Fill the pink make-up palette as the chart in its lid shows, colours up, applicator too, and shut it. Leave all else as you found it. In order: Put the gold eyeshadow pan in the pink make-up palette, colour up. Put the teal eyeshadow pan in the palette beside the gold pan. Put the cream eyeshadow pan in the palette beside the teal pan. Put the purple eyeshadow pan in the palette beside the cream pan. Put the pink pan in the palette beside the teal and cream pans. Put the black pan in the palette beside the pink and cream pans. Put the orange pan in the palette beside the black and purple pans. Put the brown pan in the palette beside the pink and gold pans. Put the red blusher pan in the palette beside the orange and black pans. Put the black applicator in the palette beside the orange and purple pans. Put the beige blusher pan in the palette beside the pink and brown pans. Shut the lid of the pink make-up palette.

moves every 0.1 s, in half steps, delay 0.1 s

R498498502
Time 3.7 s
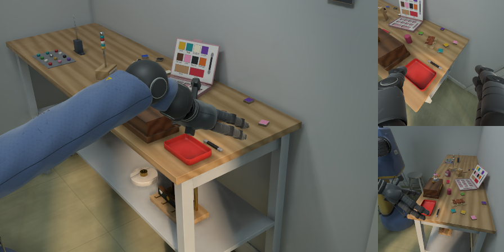C529 R509646512529564571593497464152t500408677i515590678m485590678e393609391

B501500495
B505499481
B509497463
B512496448
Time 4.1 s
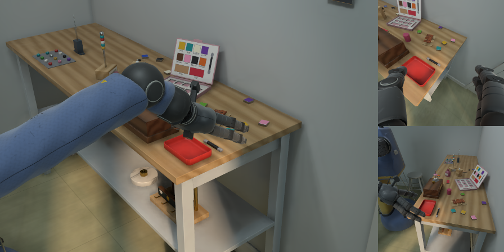C529 R509646504532564570592497461152t500408677i515590678m485590678e391609389

B514495439
R498496500 B516495435
B515496437
B513496445
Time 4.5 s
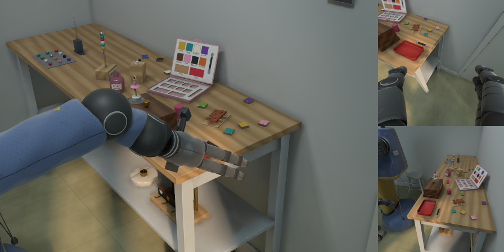C529 R505646468543564563584497445152t500408677i515590678m485590678e369609376

B510497459
B505498477
hold
hold
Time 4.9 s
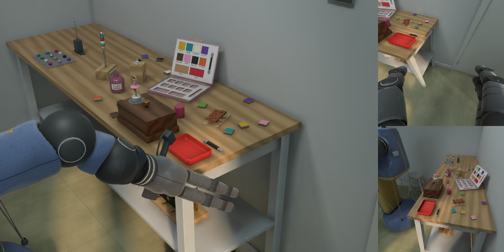C529 R499646447550564559578497437152t500408677i515590678m485590678e352610369

hold
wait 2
E511501
E536503
E567506
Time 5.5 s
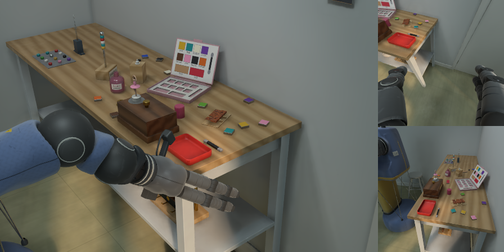C529 R499646447550564558578497437152t500408677i515590678m485590678e351609369

E590509
E593509
E574507
hold
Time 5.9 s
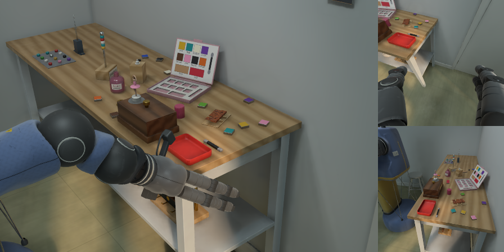C529 R499646448550564558578497437152t500408677i515590678m485590678e352609369

hold
hold
hold
hold
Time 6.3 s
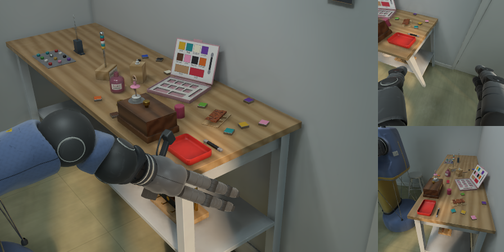C529 R499646448550564558578497437152t500408677i515590678m485590678e352609369

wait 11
R502496509t500508500i500492500m500492500
R503494518498498499500t500512500i500488500m500488500
R506496529494496500500t500511500i500489500m500489500
R509498540490494499500t500509499i500490499m500490499
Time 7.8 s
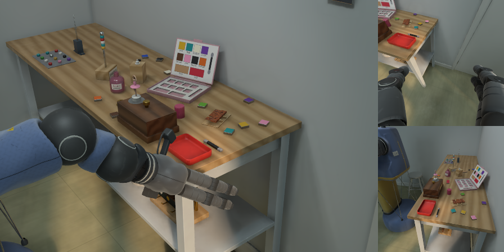C529 R499646449549564558578497438145t500415677i515583679m485583679e353609369

R514502552485492500500t500507500i500489500m500489500
R517504557482492499500t500506500i500489500m500489500
R519506562478490498500t500506500i500488500m500488500
R519508564478490496500t500507500i500489500m500489500
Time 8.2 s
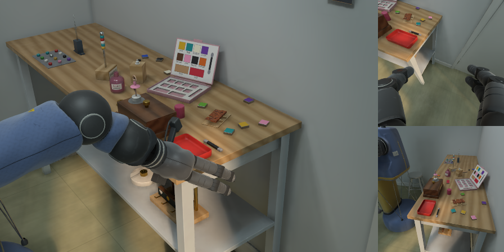C529 R502647458547570554581490442122t500425677i515570678m485570678e362605370

R520506566479490494500t500507500i500489500m500489500e572490519
R520506566477490493500t500508500i500488500m500488500e575494520
R521506564477490493500t500508500i500488500m500488500
R521508564477490493500t500509500i500488498m500488498
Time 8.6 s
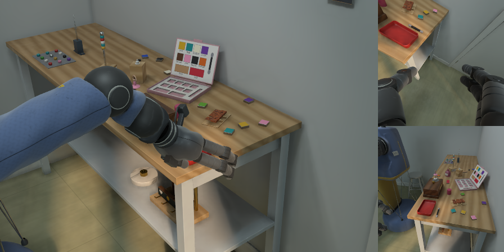C529 R507649471546576546585478451101t500433677i515557678m485557678e378602374

R521504564479490492500t500509500i500488492m500488492
R522504567480492490500t500509499i500488486m500488486
R521504564481492488500t500509499i500488484m500488484
R520504566481492488500t500509498i500489489m500489489
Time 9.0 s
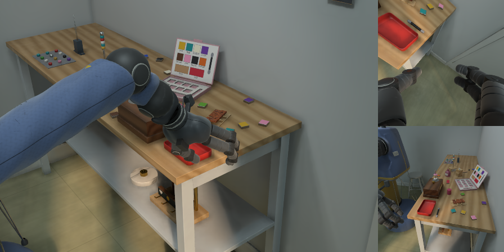C529 R513652486548580536586465463071t500445677i515539668m485539668e397600382

R521504564480492490500t500512491i500490495m500490495
R520504566480492490500t500512486i500492498m500492498
R520506566482490491500t500512484
R518506566482490491500t500511490
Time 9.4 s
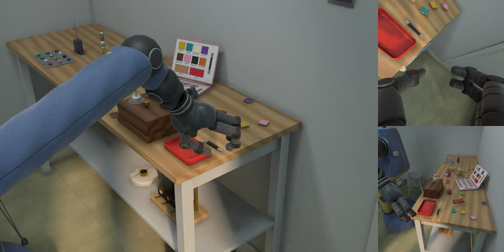C529 R517653498551581529585456473048t500458669i515528660m485528661e410601388

R518506566481490494500t500509495
R519506568480488496500t500507499i500499500m500499500
R519506568481488501500t500506500
R520504566482488503500t500497501i500497499m500497499
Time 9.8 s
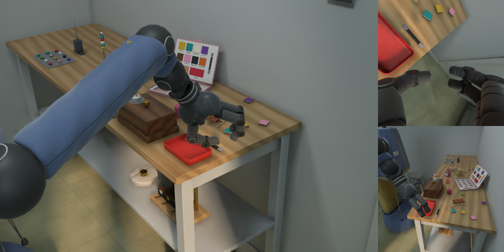C529 R522655512553582523585449486034t500470658i515526660m485526660e426602400

R520504566483488508500t500502500i500499500m500499500
R519504564483488509500
R512502551487490509500i500501501m500501501
R507500533491494508500
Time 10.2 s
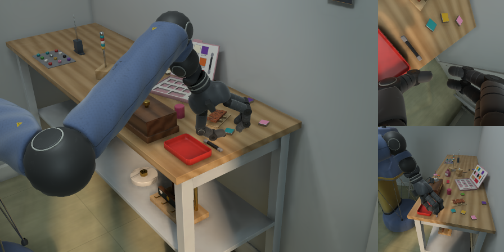C529 R526657525547587517588453501030t500472659i515524660m485524660e443604416

R506496523494496507500e517450526
R505494524493494504500e517450526
R506498529492494506500e520454531
R511502539490492512500e533454551
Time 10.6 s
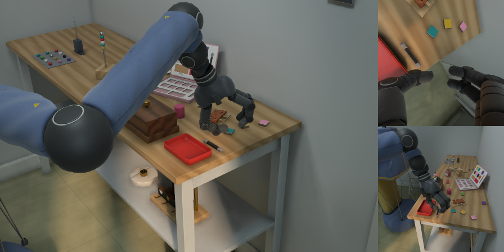C529 R528657531542590514590457507029t500473659i515525660m485525660e448597424

R516500551489488517500e542444571
R518504558488486519500e544436584
R518504560488486519500e542438592
R518502558487488521500e540442597
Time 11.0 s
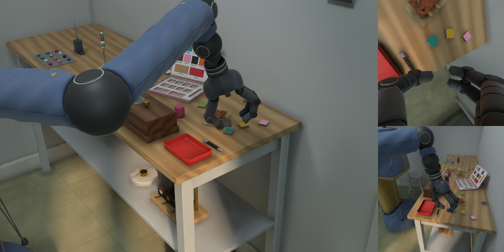C529 R532659541530595510593468517029t500473659i515525660m485525660e456585438

R517506557489488522500e540450606
R518510558489488522500e535456606
R517516555492488521500e532466605
R514518552493490517500e526474597
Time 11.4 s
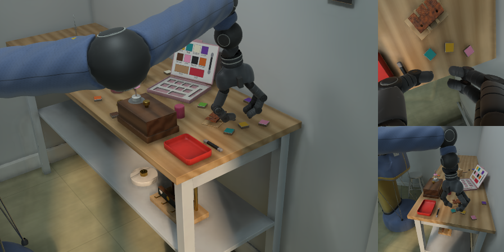C529 R536661552514599504595486527029t500473659i515525660m485525660e464573459

R513520548496492513500e520476589
R511520541497494510500e514476579
R509520534498496508500e509480567
R505520524e508486552
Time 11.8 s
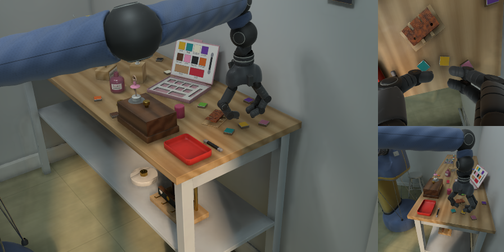C529 R539666562502600501594498534029t500473659i515525660m485525660e468567478

R505518520499498502500e506496537
R502512513e505498526
R500506508e503496520
Re501498511
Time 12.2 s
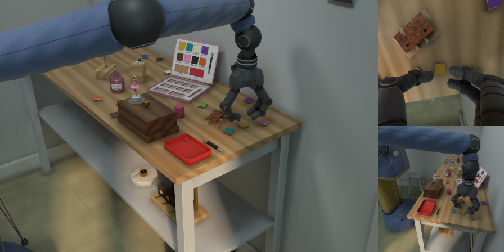C529 R540670566499600500594501535029t500473659i515525660m485525660e469564486

R498496501
hold
hold
hold
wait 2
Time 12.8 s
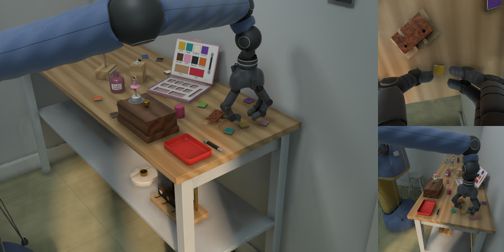C529 R541671567500600500594500535029t500473659i515525660m485525660e469563487

R496494499
R494494498
hold
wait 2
R492508500
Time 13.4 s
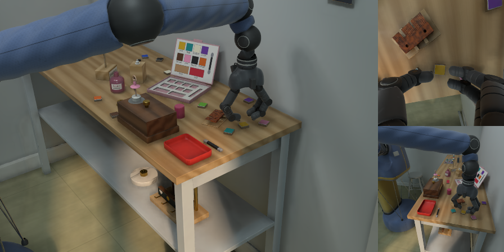C529 R540670566500600500594500535029t500473659i515525660m485525660e469563486

R487520500
R490522499
R496516499t500504500i500496500m500496500
R498508499t500505500i500495500m500495500
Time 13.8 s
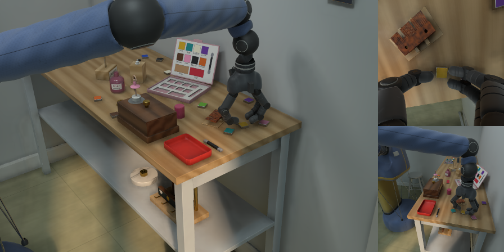C529 R539674566500600500594500535029t500473659i515525660m485525660e469564485

Ri500495500m500495500
Rt500504500i500495500m500495500
hold
Rt500500499i500499499m500499499
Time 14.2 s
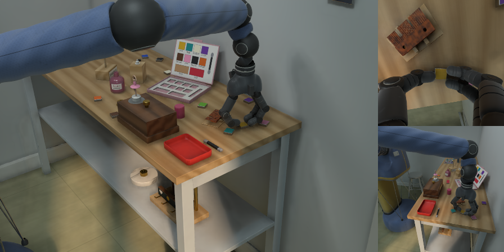C529 R539675566500600500594500535020t500477659i515520661m485520661e469565485

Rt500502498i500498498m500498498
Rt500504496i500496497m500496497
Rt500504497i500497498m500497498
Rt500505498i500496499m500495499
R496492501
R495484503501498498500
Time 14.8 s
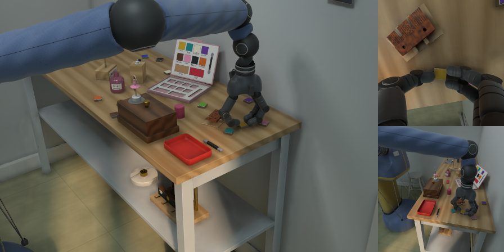C529 R539676566500600500594500535021t500477658i515520660m485520660e469565485

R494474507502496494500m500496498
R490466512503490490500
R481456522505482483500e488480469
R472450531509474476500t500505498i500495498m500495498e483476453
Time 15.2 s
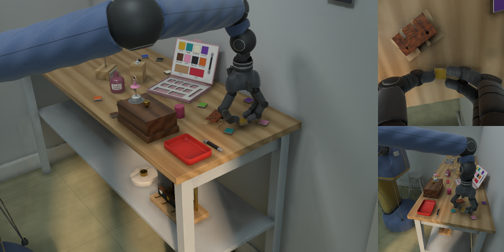C529 R538672567503600501592496538018t500478658i515519660m485519660e468563483

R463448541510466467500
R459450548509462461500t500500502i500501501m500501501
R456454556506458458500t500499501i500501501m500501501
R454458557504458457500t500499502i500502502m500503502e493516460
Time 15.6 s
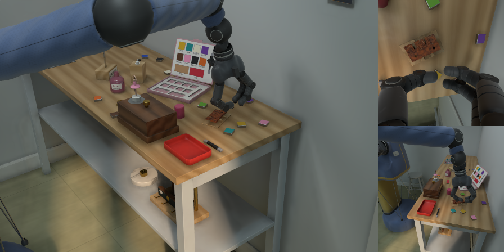C529 R532662576524596510578474557010t500482657i515515659m485514659e464558472

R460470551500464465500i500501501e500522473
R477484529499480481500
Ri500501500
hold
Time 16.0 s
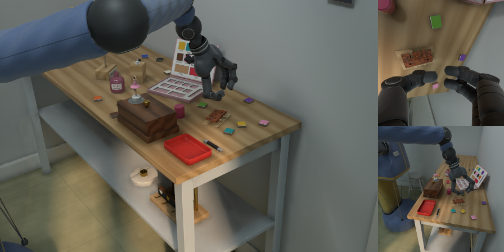C529 R526656586543588519554458573013t500481659i515516660m485517660e463560467

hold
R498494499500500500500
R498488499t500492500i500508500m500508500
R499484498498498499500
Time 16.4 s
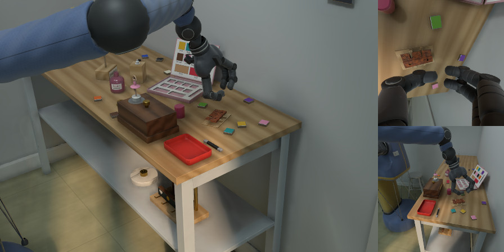C529 R526656586543588519554458573013t500481659i515517660m485517660e463560467

R502486492495492503500
R506494487489486507500
R512512481483478509500
R518530474479470515500
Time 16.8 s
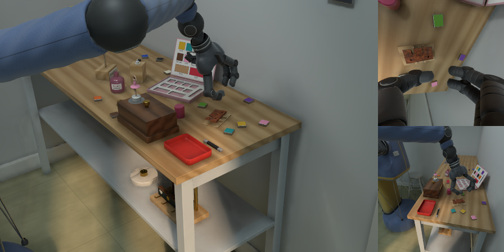C529 R527654584540590518550462578029t500474659i515525660m485525660e463559467

R522536467477464520500
R526532462477460522500e510498536
R526528460476458524500
R526528460478458525500
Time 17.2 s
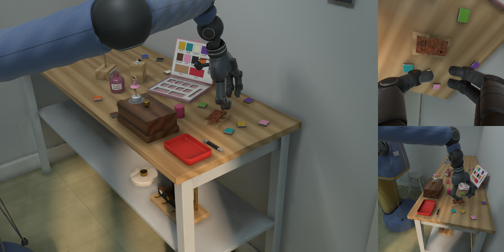C529 R531662577523597511532481593029t500473659i515525660m485525660e464559472

R524524468483462522500
R521518471486468519500
R514516479490478514500
R508518488493486508500
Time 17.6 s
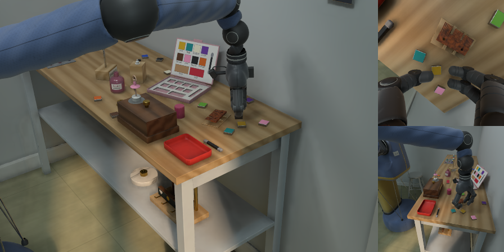C529 R536667570505600503507497600029t500473659i515525660m485525660e467559482

R502518494497492503500
R499510498
R498502499500500500500
hold
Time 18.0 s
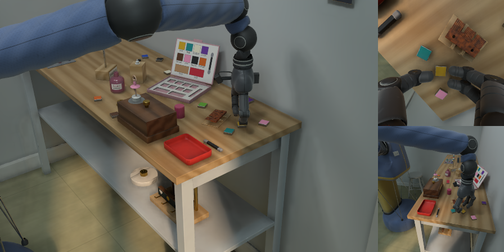C529 R538671568500600500500500600029t500473659i515525660m485525660e468560486

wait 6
R498496501
hold
hold
hold
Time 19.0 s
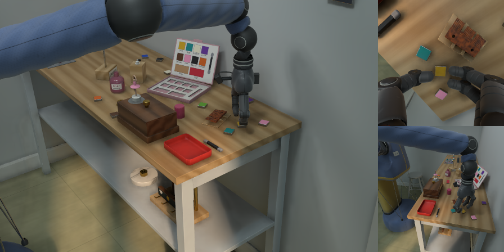C529 R538671568500600500500500600029t500473659i515525660m485525660e468560486

R498508499500498500500
R499520498e504510507
R499522496
R498514499t500506500i500495500m500495500
R498506501t500507500
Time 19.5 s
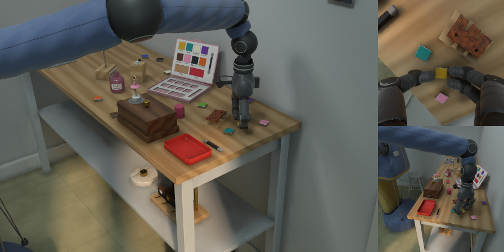C529 R538675567500600500500500600029t500473659i515525660m485525660e468561487

Ri500495500m500495500
R498498499t500504500i500495500m500495500
Rt500499499i500499499m500499499
Rt500501497i500497498m500497498
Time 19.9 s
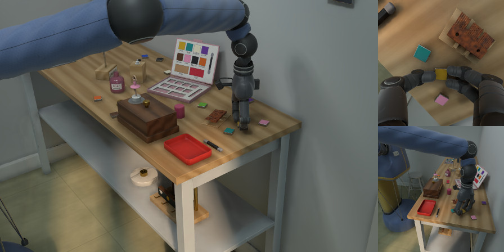C529 R538676567500600500500500600020t500478660i515521661m485521661e469562487

Rt500504496i500496497m500496497
Rm500497498
Ri500497499m500497499
hold
R498490501
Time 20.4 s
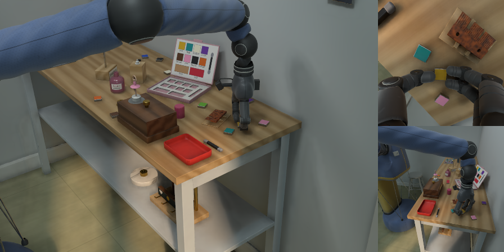C529 R538676567500600500500500600021t500477658i515520660m485520660e469562486

R495484503501500498500t500505498i500496499
R493474508502498494500
R487464515503496488500
R479454529508492479500
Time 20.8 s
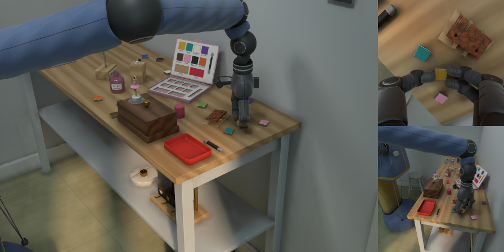C529 R538674568502600501499499600021t500477658i515520660m485520660e468561485

R467450542513488470500
R453450561516486461500
R445454573518482453500e489516438
R440460584517478451500e495522455
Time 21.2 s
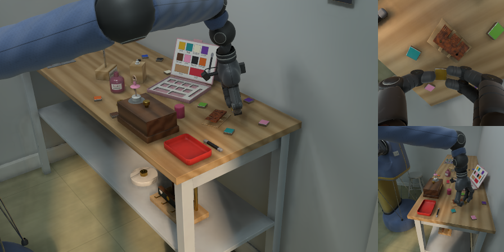C529 R532665577521597509490493599020t500477658i515520660m485520660e465558475

R437468586516478453500e499514477
R433474593511474455500e503502509
R429484598505470462500e507496531
R426496603498464472500e512494558
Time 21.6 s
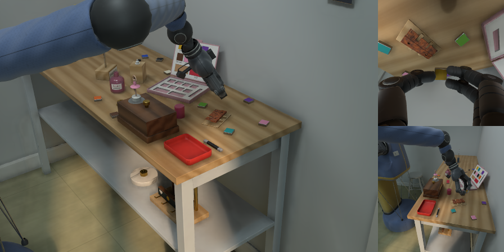C529 R521658596550583524471490595020t500477658i515520660m485520660e464558471

R425502607491462483500e514490573
R425504607483462495500e511482589
R424506603477464506500e507476604
R429504600472466517500e501470617
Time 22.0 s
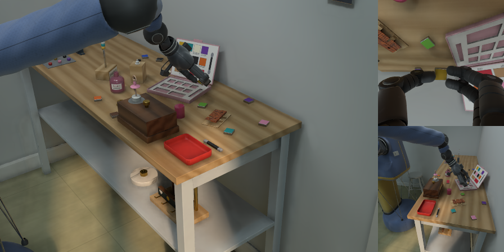C529 R504658620552579533444502583020t500477658i515520660m485520660e466553494

R434506595467470528500e496474632
R442512589463474535500e491482643
R448516585464478537500e487494650
R453518576468480537500
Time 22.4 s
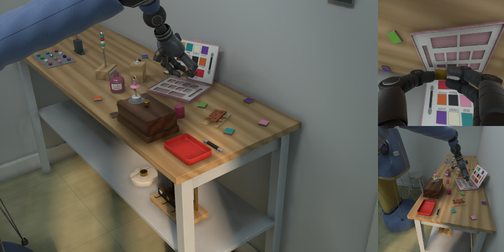C529 R492661637532592523428508569020t500477658i515520660m485520660e465548515

R457520567471484533500
R463520554478488527500
R467520547484490520500e477510600
R475518534490494512500e479504573
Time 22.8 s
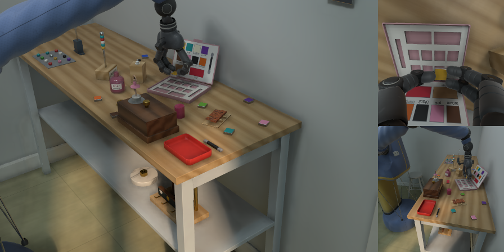C529 R483666651507600505419502559020t500477658i515520660m485520660e462550543

R482514526494498507500e487510550
R488510513e496514526
R494504507
hold
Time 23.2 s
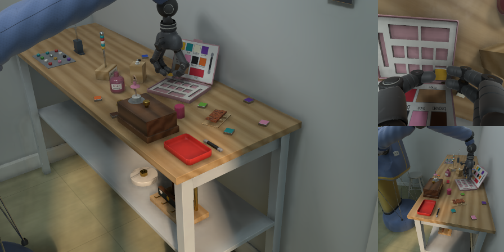C529 R479670657500600500418500557020t500477658i515520660m485520660e458551554

hold
hold
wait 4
R500510500
R502520501
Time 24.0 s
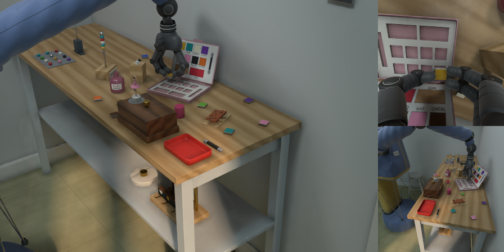C529 R479670657500600500418500557020t500477658i515520660m485520660e458551554

R502520501
R499508502
R498502499
hold
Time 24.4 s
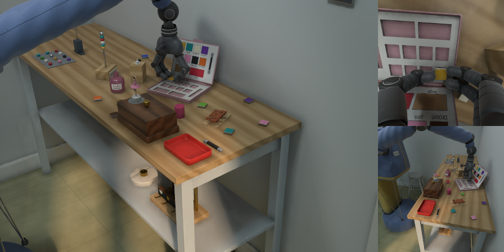C529 R479674657500600500418500557020t500477658i515520660m485520660e459553554

R498500499
hold
hold
hold
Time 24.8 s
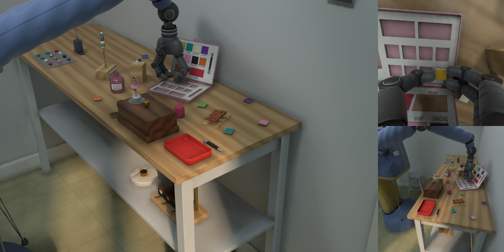C529 R480674657500600500418500557021t500477658i515520660m485520660e459553554

hold
Rt500502499i500498499m500498499
Rt500499500i500499500m500499500
Rt500498500i500502500m500502500
hold
Ri500503500m500503500
hold
R496494499t500498500i500503500m500503500
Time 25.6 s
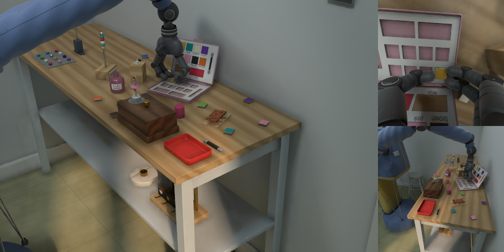C529 R480674657500600500418500557024t500476658i515522660m485522660e459553554

R498486499
R502474492503502497500
R506462481507508490500
R513460462513514483500
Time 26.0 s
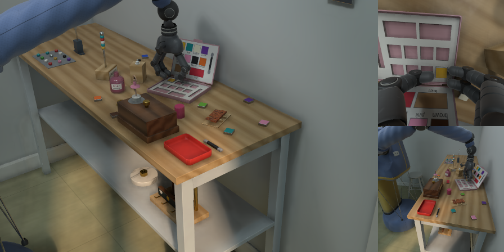C529 R480672657501600501418500557028t500474658i515525660m485525660e459552553

R520464445519518477500e520480397
R529474431527524471500e523486373
R534480420532528468500e525500359
R536490413534530468500e524516355
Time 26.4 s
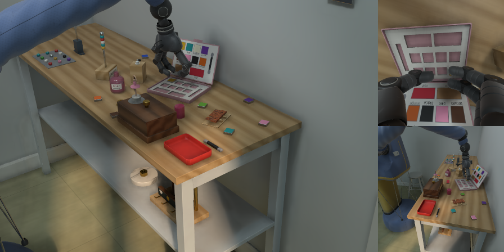C529 R485665646518597513427505568029t500474658i515525660m485525660e463547532

R537494411538532471500e520528356
R538498407536534475500e514536360
R542496402535536479500e509542365
R546494399533538487500e503542371
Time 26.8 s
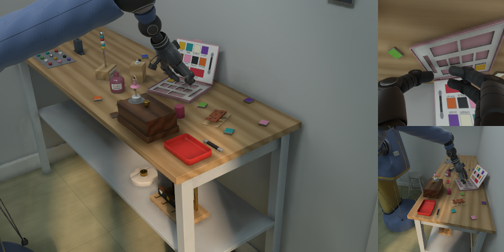C529 R495664625545584531448497585029t500474658i515525660m485525660e467553495

R549494398528540496500e497540382
R550492396523542507500e491536397
R550492396517544513500e486528406
R551492396510542522500e484522418
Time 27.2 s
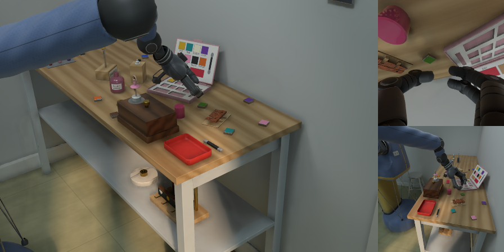C529 R504663606555577533471481594029t500474658i515525660m485525660e466558477

R550496400506538531500e484518433
R549498406499536539500e488510450
R545502411495534544500e493506475
R541506416490532547500
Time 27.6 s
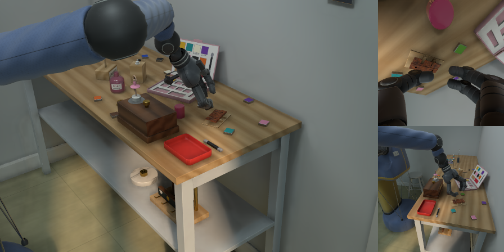C529 R515663585546586522503473596029t500474658i515525660m485525660e462562462

R539510418488532549500
R537514425484528545500
R531516436484524539500e516498546
R525518451487518531500
